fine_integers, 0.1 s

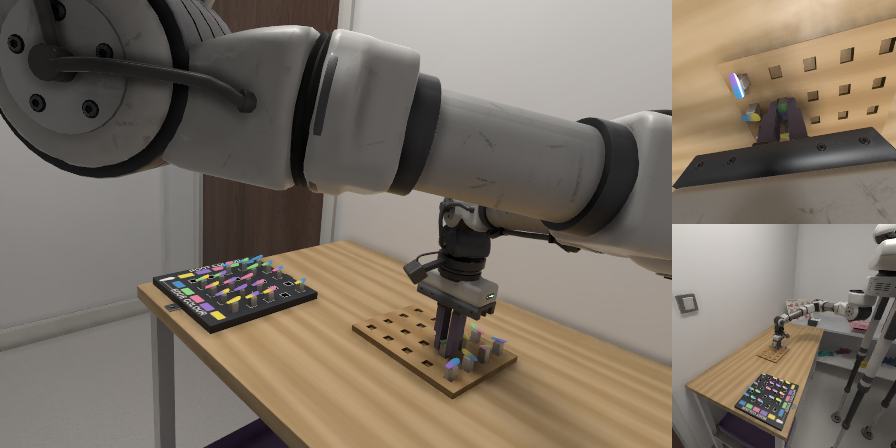R 709 50 31, 0 0 -100, 2 100 0, 12. Base. Camera 163 -272 382, 64 72 -27, 76 -64 9
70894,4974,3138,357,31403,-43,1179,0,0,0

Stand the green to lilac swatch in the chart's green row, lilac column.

70892,4974,3145,361,31404,-47,864,-11,-22,-1
